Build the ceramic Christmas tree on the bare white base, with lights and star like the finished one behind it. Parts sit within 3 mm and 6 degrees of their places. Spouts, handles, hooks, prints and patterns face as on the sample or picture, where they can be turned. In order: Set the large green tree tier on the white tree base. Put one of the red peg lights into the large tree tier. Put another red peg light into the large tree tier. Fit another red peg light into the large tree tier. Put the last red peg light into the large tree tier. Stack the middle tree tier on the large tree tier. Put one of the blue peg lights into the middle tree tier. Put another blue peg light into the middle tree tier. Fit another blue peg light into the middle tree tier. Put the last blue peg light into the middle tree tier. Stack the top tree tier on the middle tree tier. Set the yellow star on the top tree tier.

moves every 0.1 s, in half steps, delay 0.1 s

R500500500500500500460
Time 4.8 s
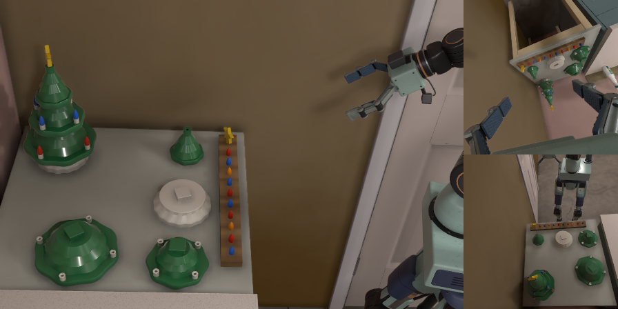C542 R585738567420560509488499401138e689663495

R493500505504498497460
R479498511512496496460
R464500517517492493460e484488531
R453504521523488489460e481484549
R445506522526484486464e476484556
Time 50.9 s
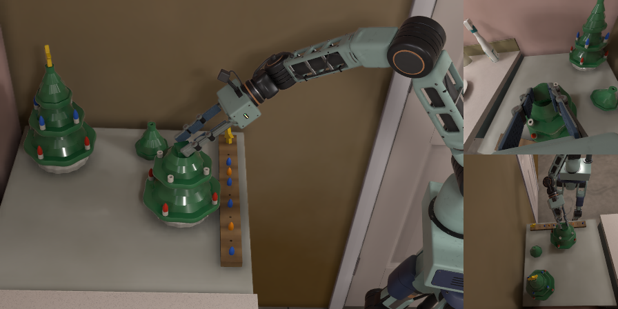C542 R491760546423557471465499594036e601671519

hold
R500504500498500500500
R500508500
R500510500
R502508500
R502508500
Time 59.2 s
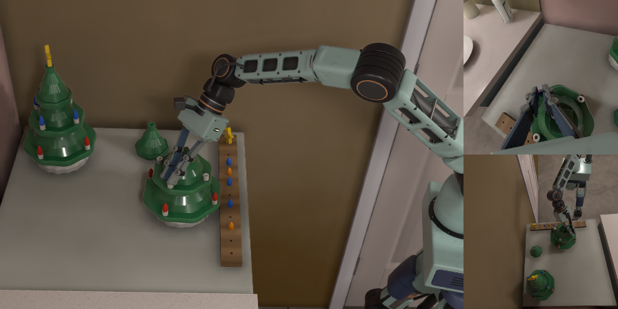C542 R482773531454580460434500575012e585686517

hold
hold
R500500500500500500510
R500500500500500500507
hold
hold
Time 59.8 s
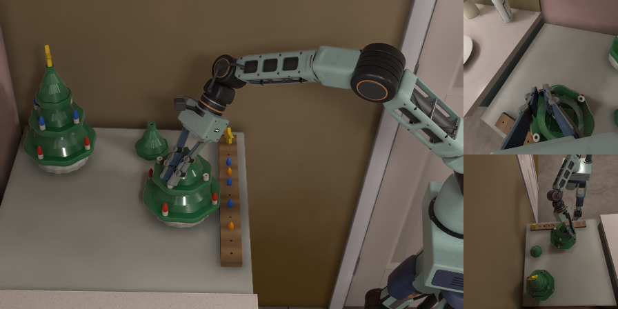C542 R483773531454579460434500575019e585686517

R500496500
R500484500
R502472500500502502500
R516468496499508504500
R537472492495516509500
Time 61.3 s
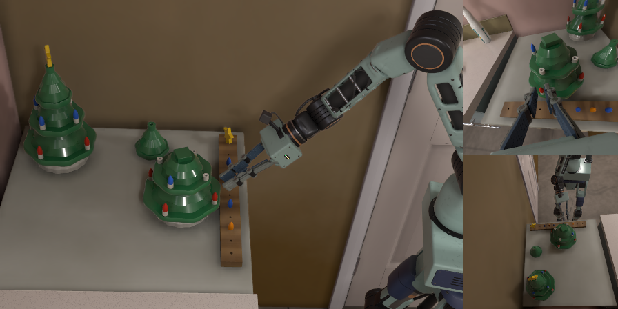C542 R519787541423561483479500598019e601670518

R508554511498510502500
R503536506
R500516500
R500504500
hold
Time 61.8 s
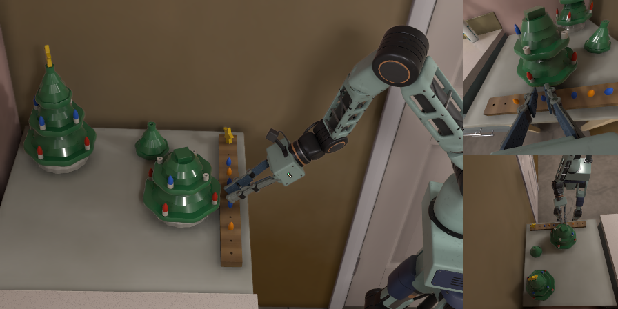C542 R521797543421559487484500599019e594676519

hold
R500516500
R500532498
R498534498
R500522500
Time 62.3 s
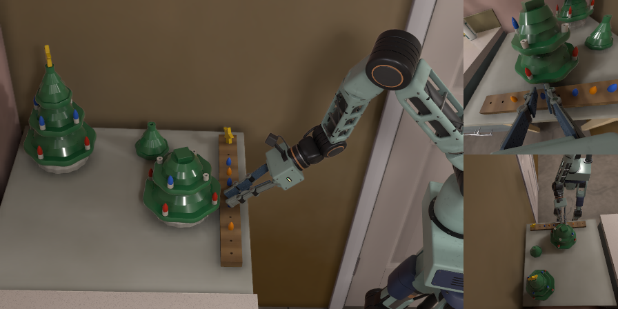C542 R521802542421560487484500599019e591679519

R502512500
hold
hold
R500498502500500502481
hold
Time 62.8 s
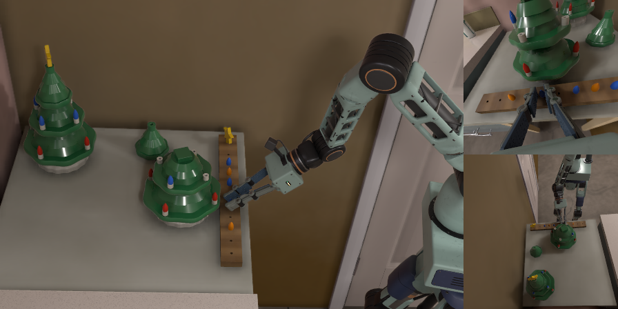C542 R521804542421559487484500599019e588682520

hold
hold
hold
hold
hold
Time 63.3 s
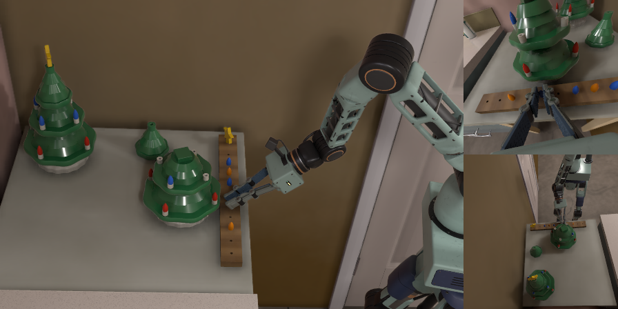C542 R521804543420559487484500599012e588682520

hold
R500486498
R498470498
R496452499500504498500
R491434497500506500500
R483418494500510500500
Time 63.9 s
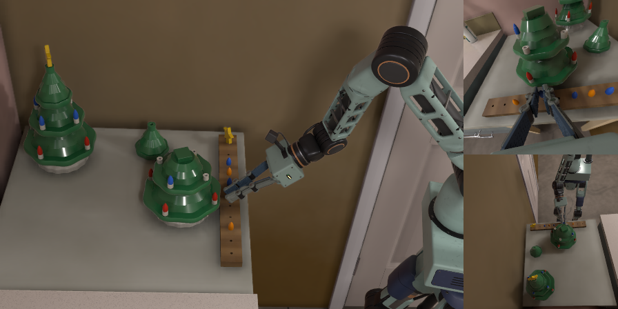C542 R520794542420559489486500599012e597673518

R471412492500514500500e576446470
R460414488500516500500
R452418487500520500500
R452434489500520500500
R456452488500520500500
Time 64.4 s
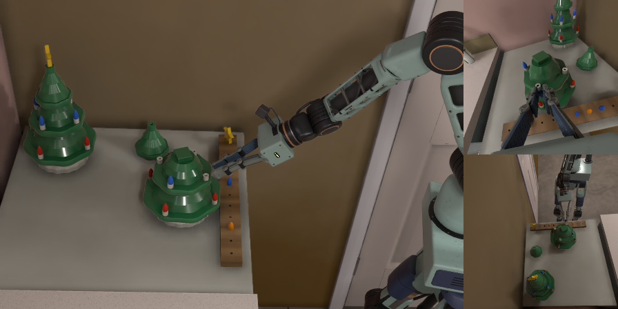C542 R509771539420560502503500600012e615663512

R468482491500516500500
R483502494500512502500
hold
hold
hold
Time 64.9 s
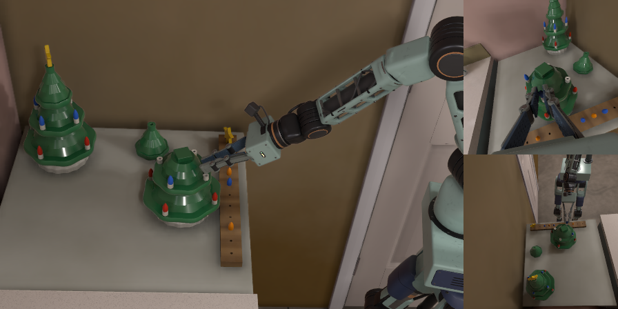C542 R505769538420559509512501599012e614663507

R500502500
hold
R500504500
R500506500
R500510500
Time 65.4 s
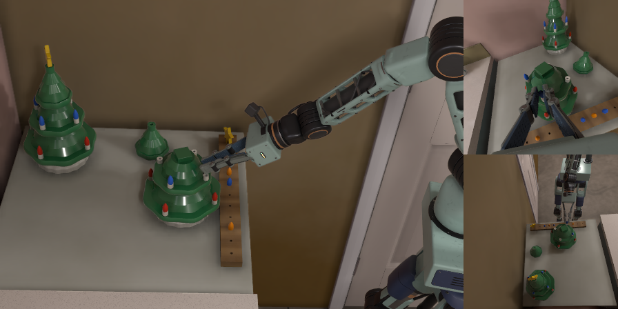C542 R505770538420559509512501599012e614663507

R500510500
R500510500
R500512500
R500512500
R500508500
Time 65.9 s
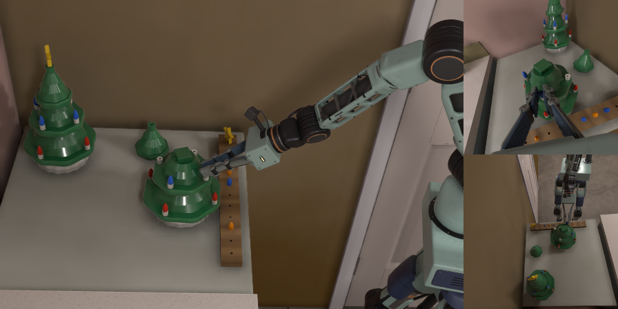C542 R505773538420559509512501599012e611665506

hold
hold
R500502500500500498510
R500502500500500498507
hold
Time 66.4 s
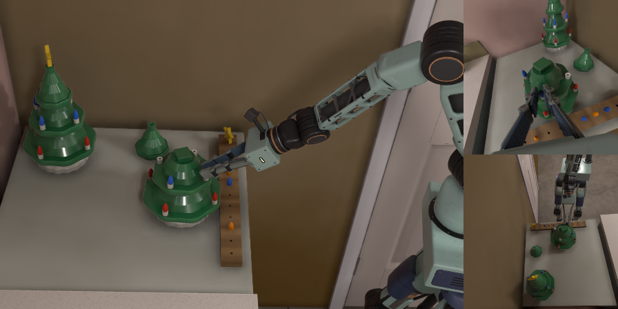C542 R505774538420560509512501599019e610665506

hold
R500496500
R500484500
R500470502
R508456511500494502500
R518458526500488502500
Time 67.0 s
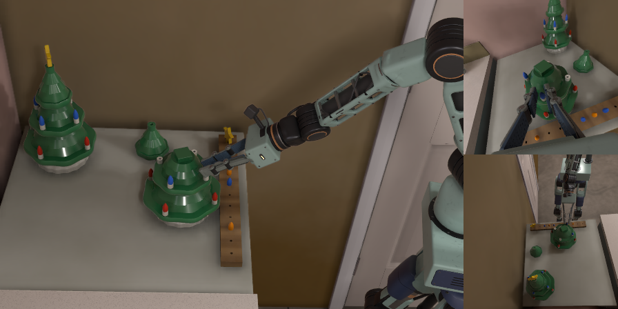C542 R505769538420560509511500599019e616662509

R532492550500484502500
R539534561500482502500
R539564561498484502500e448524534
R537572555498486502500e432536532
R533578548500486502500
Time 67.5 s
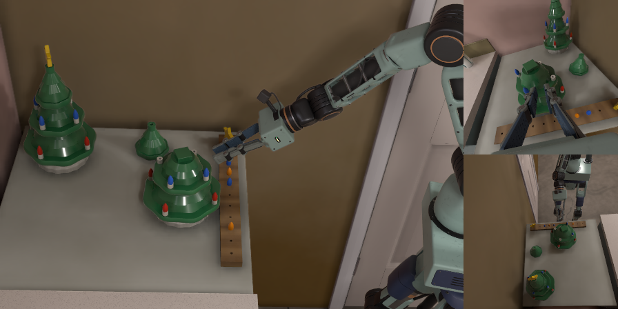C542 R514775552418558497497500600019e609666520

R527580543500486502500
R521576535500488500500
R516564524500490500500
R510548513
R503534508500496500500
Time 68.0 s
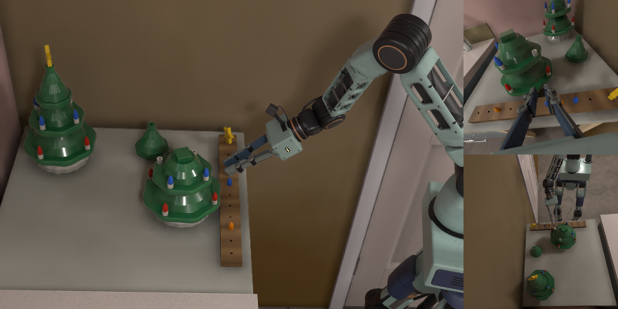C542 R520794562419557488485500599019e593679531

R500516502
hold
hold
hold
R500504500
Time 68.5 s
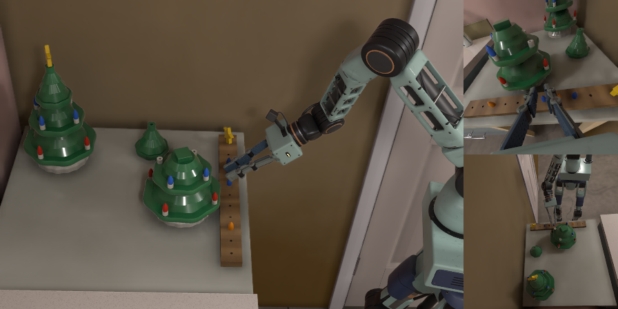C542 R520797562419557487484500599019e592681533

R500518500
R500532500
R500532500
R500522500
R500510500
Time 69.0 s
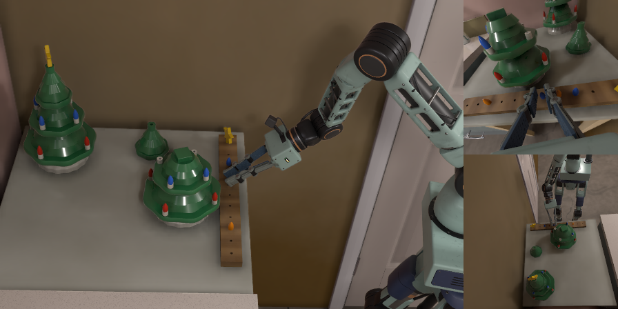C542 R520803562419557487484500599019e588685534

hold
hold
R500500500502500500481
hold
hold
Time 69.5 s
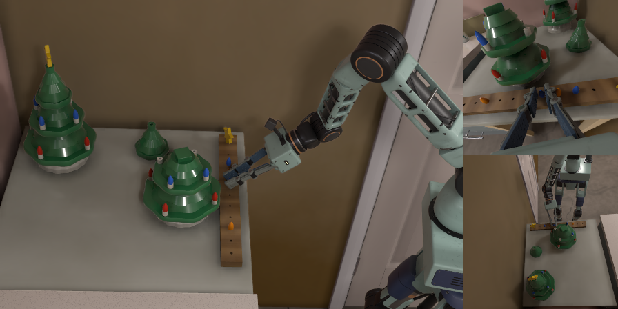C542 R520804562419557487484500599018e588686534

hold
hold
hold
hold
hold
R500488500
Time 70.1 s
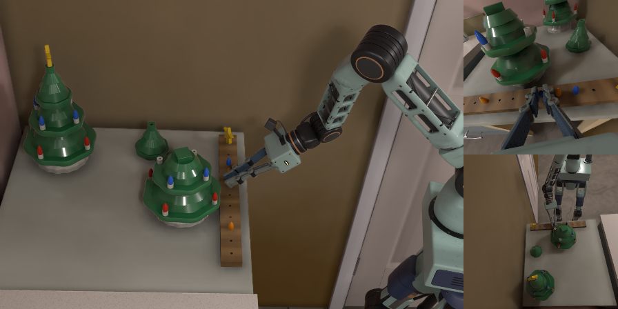C542 R520804562419557487484499599012e588686534

R500472500
R498456500e524470484
R492442499500496500500e532464483
R482430499498490500500e539462488
R472422500498486500500
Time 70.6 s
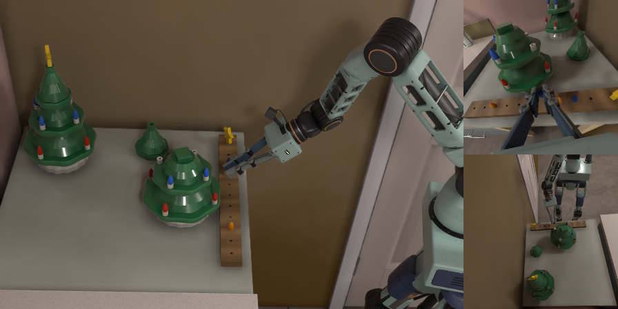C542 R518791562419557484481500598012e595677531

R459424498500482500500
R449430496500482502500
R441438495500480502500
R437444495500480502500
R441460497500480500500
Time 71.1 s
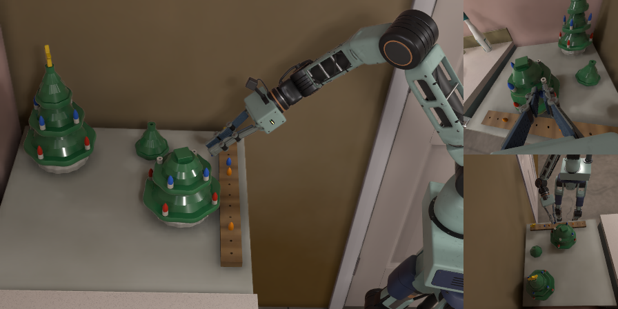C542 R504772561424557470463500593012e599674531

R451478497500480500500
R467492497498484502500
R484502498498490502500
hold
R500502500
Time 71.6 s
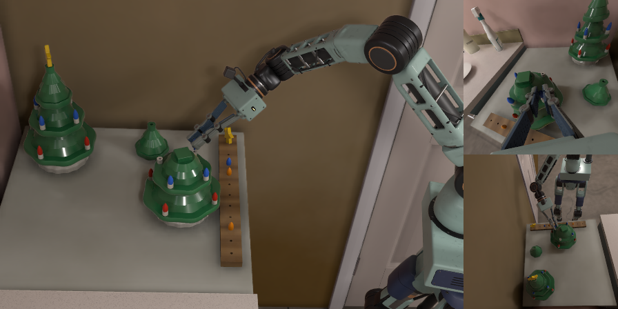C542 R497770560428557460451500587012e593680534

hold
hold
R500502500
R500504500
R500506500
R500510500
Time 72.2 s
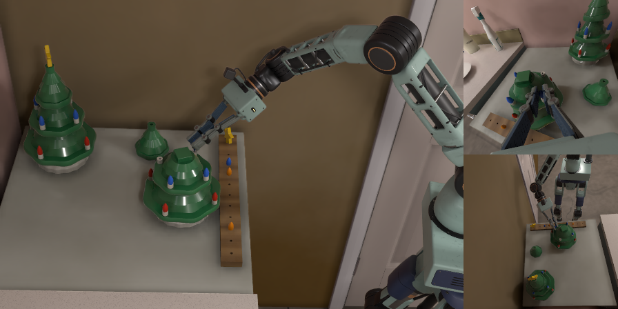C542 R497771560428557460452500588012e593680534

R500512500
R500512500
R500512500
R500510500
hold
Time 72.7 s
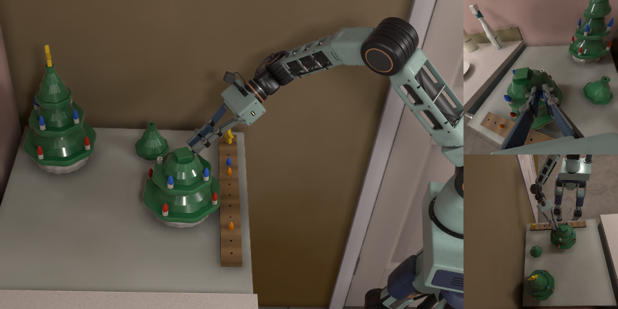C542 R497774560428556460452500588012e592681535

R500502500
hold
hold
R500500500500498500510
R500500500500498500507
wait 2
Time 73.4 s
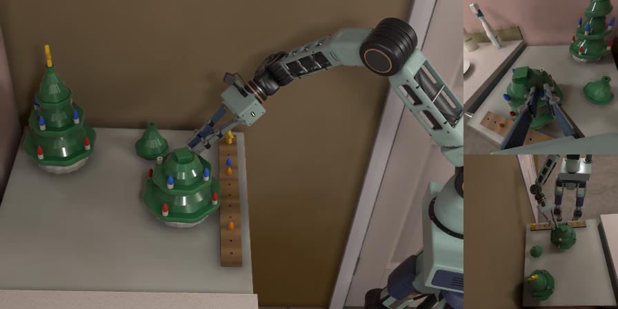C542 R497774560428557460451500587019e592682535

R500496500
R500486500
R502476502500502498500
R509482507501510496500
R519500517503520493500
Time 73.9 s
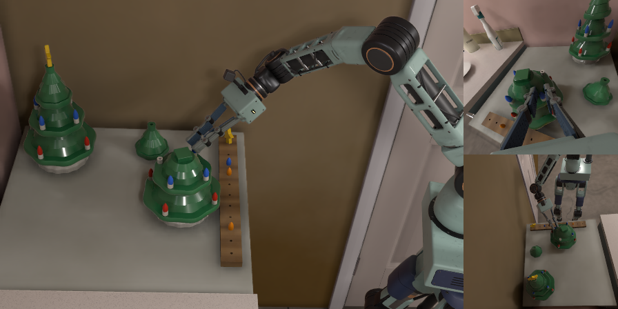C542 R497771561428557461452500588019e594679533

R535518529502526490500
R547530542502530488500
R554542551502532490500
R559552554502532490500e503494493
R556560552502530488500
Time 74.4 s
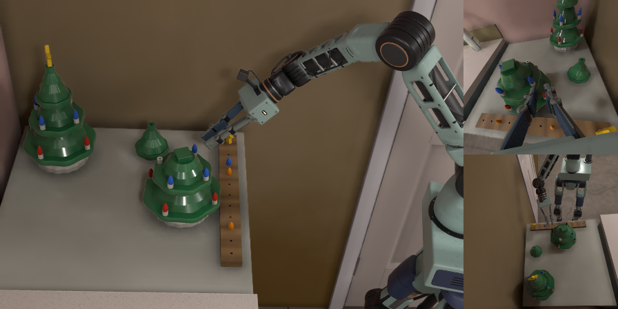C542 R509778571426564482478501597019e598675530

R549564545504530487500
R538562535504528487500
R523554521502522490500
R512540510501514494500
R507530505501508496500
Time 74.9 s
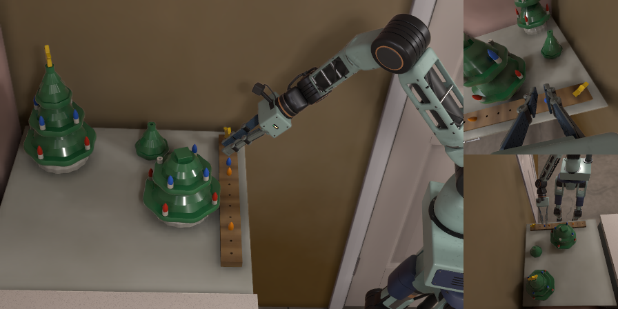C542 R518793580430571500501501600019e595677530

R502514502
R500504500500502500500
hold
R500500500
R500504500
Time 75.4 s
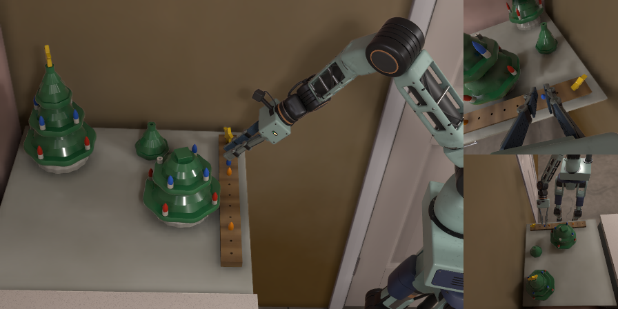C542 R519797581431572503505500600019e594678530

R500520500
R500532500
R500530500
R500520500
R500510500
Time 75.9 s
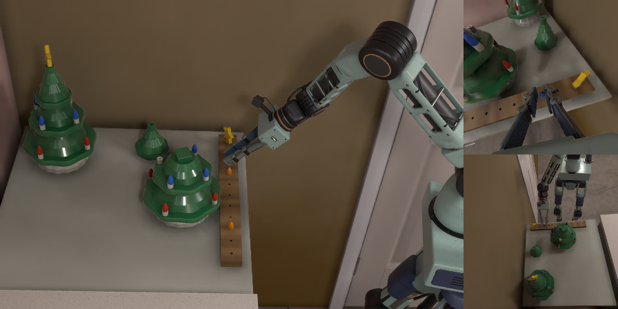C542 R519802581431573503505500600019e590682531

hold
hold
R500500500500500500481
hold
hold
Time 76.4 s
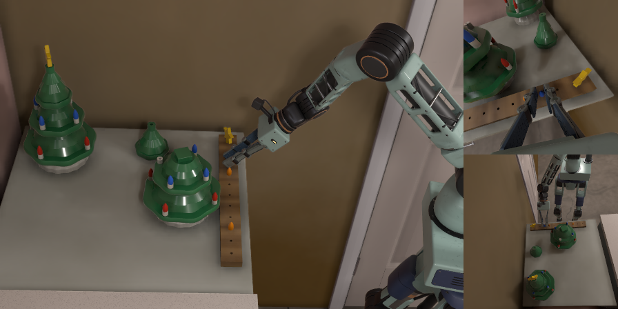C542 R519804581431572503505500600016e590683531

hold
hold
hold
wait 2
R500486500
R498468500
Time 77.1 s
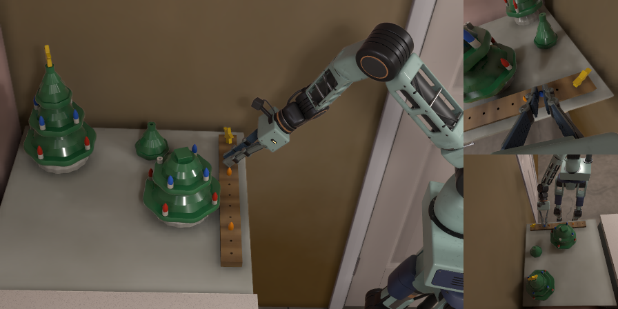C542 R519803581431572503505500600012e590682531

R497448496e530468481
R491432493500504500500
R480418485501512506500
R468412476502516514500
R456418466503518522500
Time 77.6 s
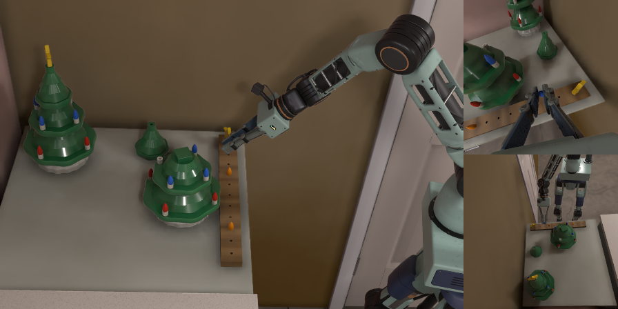C542 R516786579429570508511500599012e601671524

R445424458504518526500
R436436451504516524500
R429446448505514519500e494502436
R423458447503514510500
R421470447500514498500
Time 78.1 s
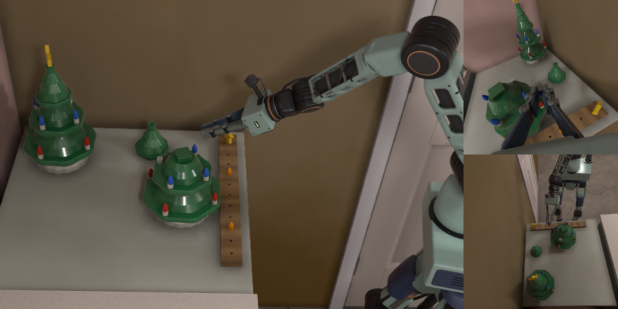C542 R500768566419555521526500597012e604668509

R433482457496510488500
R444492466496508484500
R449494471494508485500
R447504472493508483500
R449512471493506481500
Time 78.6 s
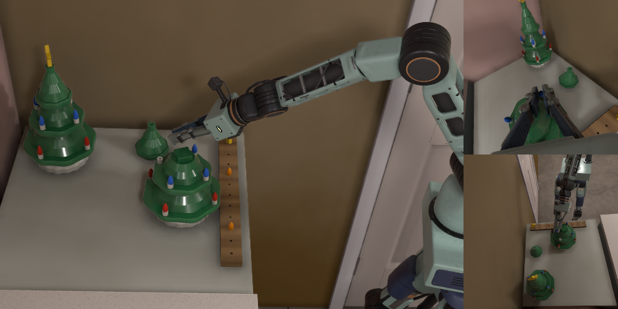C542 R482764555429565527536500593012e601671517

R463522479494504485500
R482528485495502493500
R493520491
hold
hold
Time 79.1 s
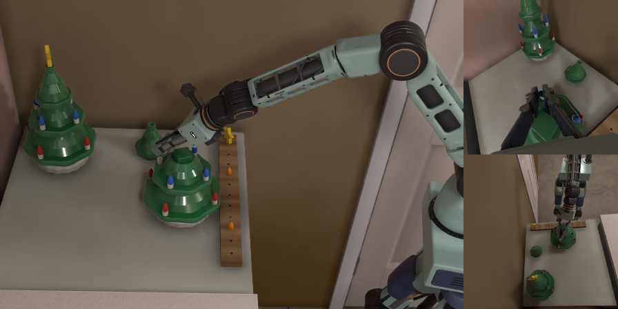C542 R475769551437573526539501592012e595676523

hold
hold
R502504500
R502508500
R500510500
R500510500
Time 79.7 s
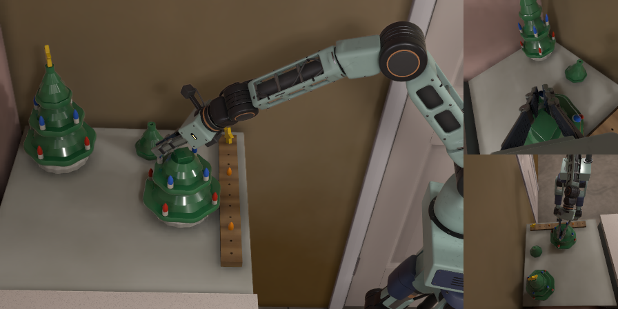C542 R475770551437573526538501592012e595676522

R500510500
R500512498
R500512498
R500508500
hold
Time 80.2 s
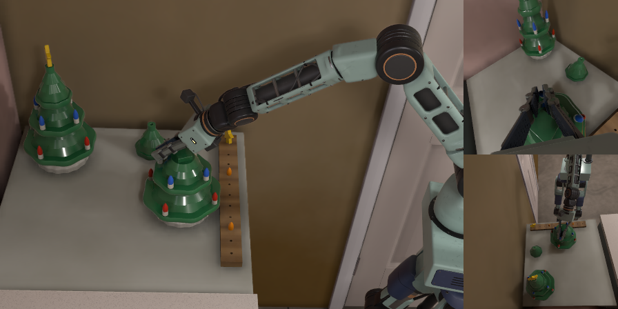C542 R475773551436573526538501592012e594677521

hold
R500500500500502500510
R500500500500502500507
hold
hold
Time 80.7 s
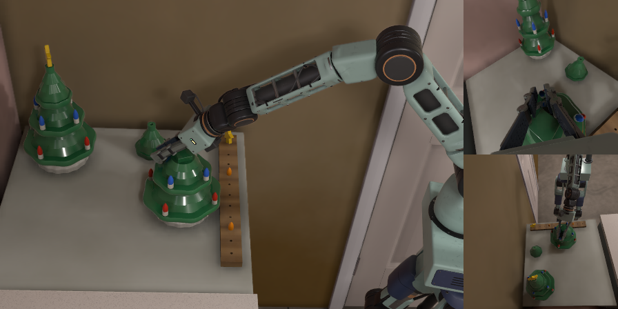C542 R475773551437573526539501592019e593677521

hold
R500488500
R500472502
R497460521503500504500
R492460544503500510500
R486480571504500512500
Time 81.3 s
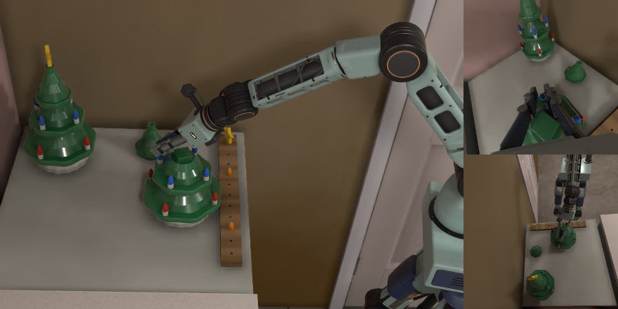C542 R475768553436572527539500592019e595675522

R481504592506500511516
R479522602506500511500
R479530600506498511500
R482538596504500512500
R482546594504500512500
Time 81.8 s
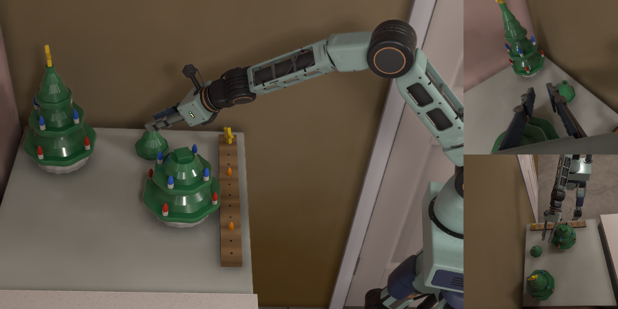C542 R470770579428563530539500592035e590683534

R484548579506500511500
R487546565506500511500
R492538540503500510500e464540487
R495532523503500508500e471532480
R497518507e483518484
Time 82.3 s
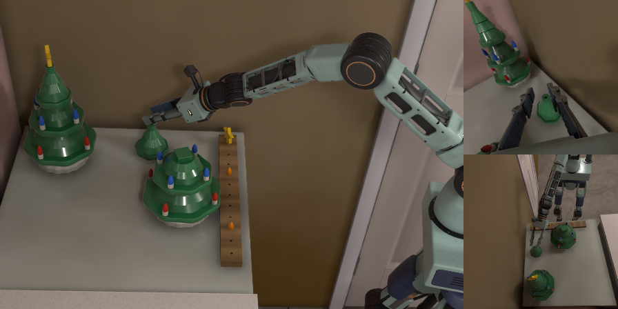C542 R467781596423555532539500592035e582693537

Re493508491
hold
R500500500
R500502500
R500516500
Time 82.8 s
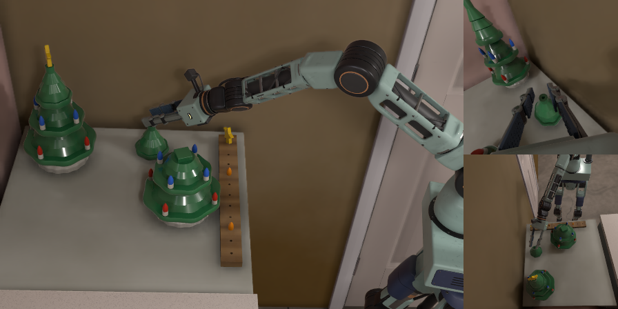C542 R466784597422554533539500592035e580696535

R500530500
R500532500
R500524500
R500512500
R500504500
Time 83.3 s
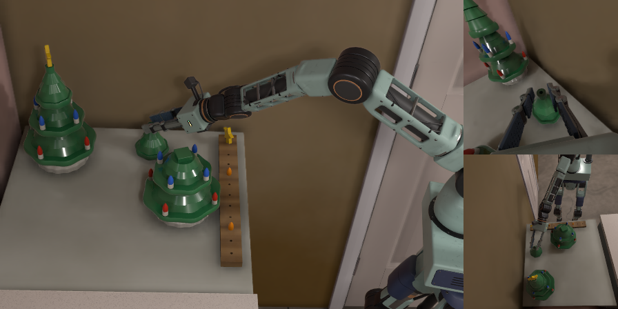C542 R466790597422554533539500592035e577699534

hold
R500500500500500500465
hold
R500500500
hold
hold
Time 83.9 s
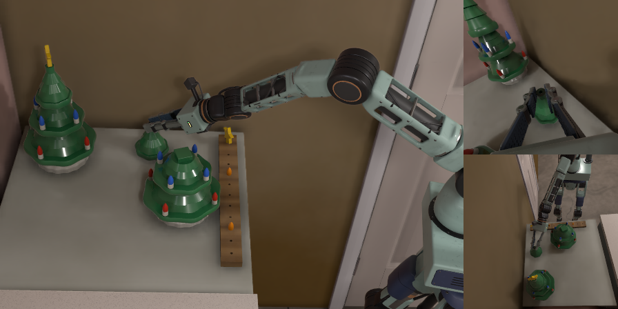C542 R466790597422554533539500592021e577700534

hold
hold
hold
R500486500
R500470498
R503450493498502500500
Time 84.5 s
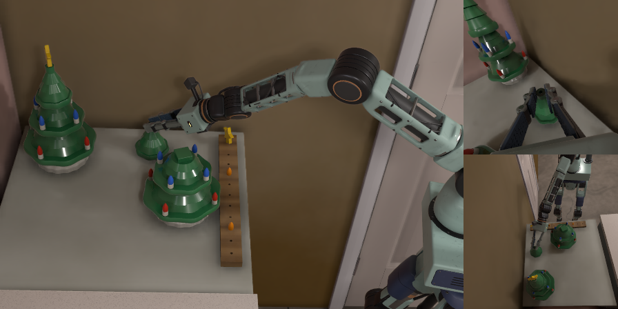C542 R466789597422554533539500592021e578699534

R508434487498504500500
R512420474500506500500
R516416461500508500500
R519420453500508500500
R523424448500508500500
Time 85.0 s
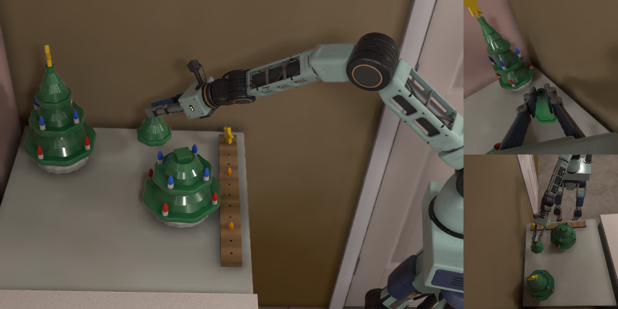C542 R469769590424554536544501590021e588683526

R526428442500508500500
R529434437500508500500
R530438433500508500500
R532442430500508500500
R531446427500510500500
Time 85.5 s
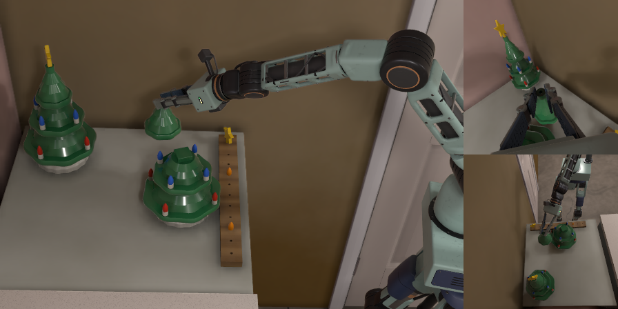C542 R477750573427554541550501587021e599672507

R533450422500510500500
R535458420502510500500
R535466422502512500500
R531478425500512500500
R527494437500512502500e525508438
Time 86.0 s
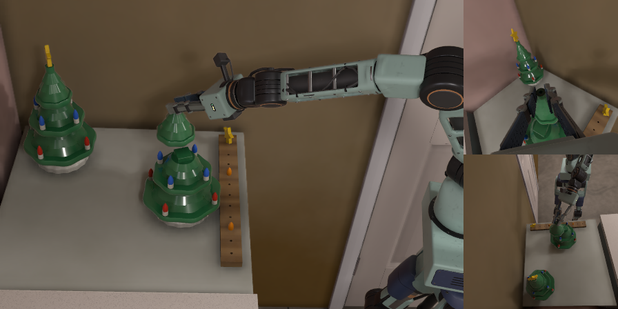C542 R486740554431555547557501582021e609669489

R518510459500510502500e511514450
R509518476502506500500
R503516491
R500506498500502500500
hold
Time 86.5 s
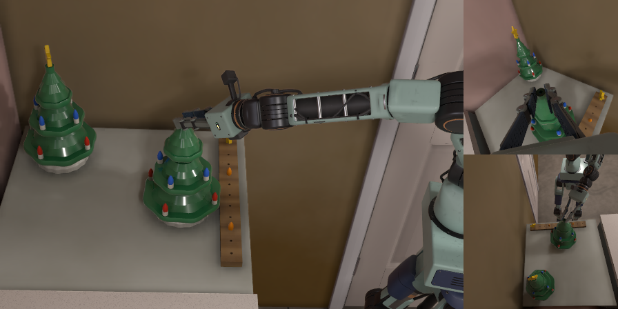C542 R490742544434554552563501578021e612672477

hold
hold
R500504500500498500500
R500508500
R500510502
R500510500
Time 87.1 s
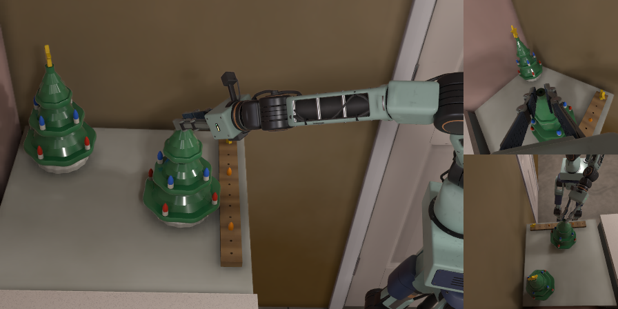C542 R490743544434554552563501578021e611672477

R502512500
R502514498
R500500500
hold
hold
